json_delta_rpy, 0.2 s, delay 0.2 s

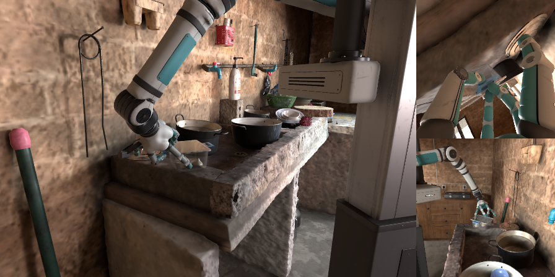R 273 535 120, 70 -31 -64, 50 -41 76, 20, tips 0 -16 142, 90 -30 144, 7 10 139, -8 25 145, -91 -29 144. Camera -536 582 350, 95 -22 -23, -22 -97 0

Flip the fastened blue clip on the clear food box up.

{"arm": {"position": {"x": 0.3, "y": 0.2, "z": -0.2}, "grip": 0.46, "thumb": {"thumb_x": 0.0, "thumb_y": -2.6, "thumb_z": 0.0}, "index": {"index_x": 4.4, "index_y": -1.4, "index_z": -3.2}, "middle": {"middle_x": 1.5, "middle_y": 1.9, "middle_z": 0.2}, "ring": {"ring_x": -6.4, "ring_y": 3.3, "ring_z": 0.3}, "little": {"little_x": -6.4, "little_y": -2.7, "little_z": -5.4}}}
